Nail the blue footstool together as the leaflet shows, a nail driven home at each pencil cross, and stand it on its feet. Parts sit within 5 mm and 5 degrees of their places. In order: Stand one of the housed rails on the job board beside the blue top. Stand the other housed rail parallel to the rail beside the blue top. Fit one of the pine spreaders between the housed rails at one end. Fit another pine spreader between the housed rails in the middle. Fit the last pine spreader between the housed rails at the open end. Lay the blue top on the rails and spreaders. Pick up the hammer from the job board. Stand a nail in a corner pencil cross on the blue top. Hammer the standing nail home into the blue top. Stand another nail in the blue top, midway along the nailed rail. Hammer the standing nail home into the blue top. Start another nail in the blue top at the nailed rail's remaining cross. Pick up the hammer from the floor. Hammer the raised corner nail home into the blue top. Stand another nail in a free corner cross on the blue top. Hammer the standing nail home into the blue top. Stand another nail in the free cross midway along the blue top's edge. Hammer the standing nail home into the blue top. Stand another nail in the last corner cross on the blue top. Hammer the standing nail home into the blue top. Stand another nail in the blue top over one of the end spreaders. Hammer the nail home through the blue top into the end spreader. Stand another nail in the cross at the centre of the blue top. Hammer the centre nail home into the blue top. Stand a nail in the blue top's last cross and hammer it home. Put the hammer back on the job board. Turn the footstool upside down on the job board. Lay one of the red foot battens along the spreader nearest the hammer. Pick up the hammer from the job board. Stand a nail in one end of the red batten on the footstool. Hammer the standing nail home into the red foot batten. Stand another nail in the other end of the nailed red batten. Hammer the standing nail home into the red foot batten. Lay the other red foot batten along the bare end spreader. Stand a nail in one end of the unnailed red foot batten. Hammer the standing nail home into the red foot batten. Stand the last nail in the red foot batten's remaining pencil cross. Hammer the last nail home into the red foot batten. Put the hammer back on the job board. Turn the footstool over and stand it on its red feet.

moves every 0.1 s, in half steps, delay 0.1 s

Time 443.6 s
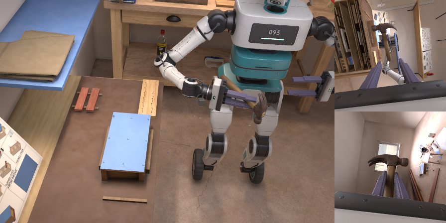C542 R603731517596500471499600500024e514749606 L643727542400500494500400499056e757736604

B565500500
B567500501
B569500501
B570500500
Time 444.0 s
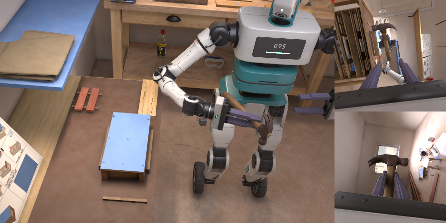C542 R602731488596500471499600500024e513749576 L642727513400500494500400499056e756736575

B568500500
L501500502 B566500500
B562500500
R501496502497500499500 B558500500
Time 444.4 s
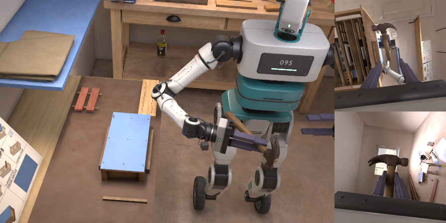C542 R601731459596500471500600500024e512749547 L641727484400500494500400499056e755736546

B552500500
B546500500
B539500500
B531500500
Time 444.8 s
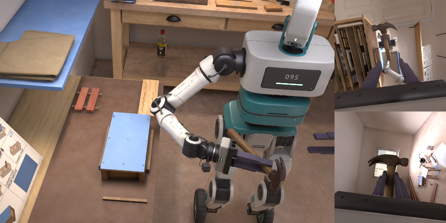C542 R600731438596500471500600500024e511749527 L641727463400500494500400499056e755736525

B522500500
B513500500
B505500500
B502500496
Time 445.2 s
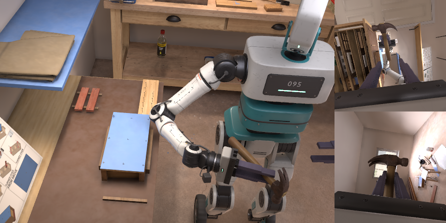C542 R600731431596500471500600500024e511749520 L641727456400500494500400499056e755736519

B504500490
B507500483
B509500476
R498498501 B512500469
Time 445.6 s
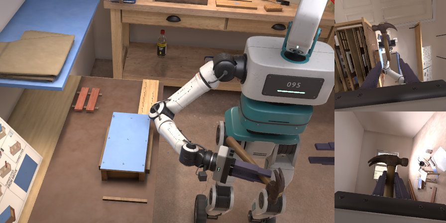C542 R595731430594500466499600500024e510749523 L636727454400500499500400499056e753736510

L498500501 B514499463
B516499457
B518499451
B520499446
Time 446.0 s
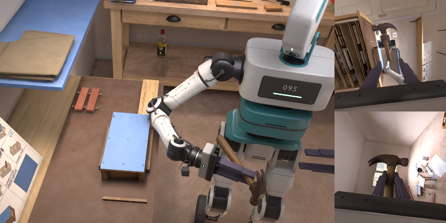C542 R579731429589500454499600500024e507749532 L623727447401500512500400499056e747736488

B522499441
B524499436
B525499431
B526498427
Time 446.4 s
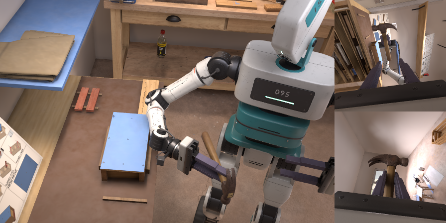C542 R556731430579500438499600500024e506749545 L603727439405500531500400499056e732736456

R499498503 B528498424
B529498422
B530498420
B530498418
